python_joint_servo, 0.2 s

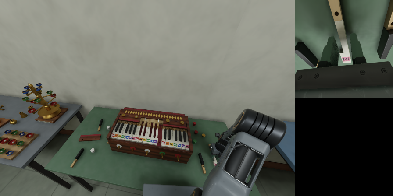R joints 40 46 109 -1 25 -35, 386 -272 28, 0 0 -100, -7 -100 0, 26. Torso joints 472. Base. Camera 27 170 792, 78 4 -62, 5 -100 0
arm.servo_j([0.694, 0.806, 1.902, -0.013, 0.433, -0.615])
arm.gripper.move(0.026)
torso.move(0.472)
base.move(0.000, 0.000, 0.000)

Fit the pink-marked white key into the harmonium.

arm.servo_j([0.694, 0.826, 1.896, -0.010, 0.416, -0.619])
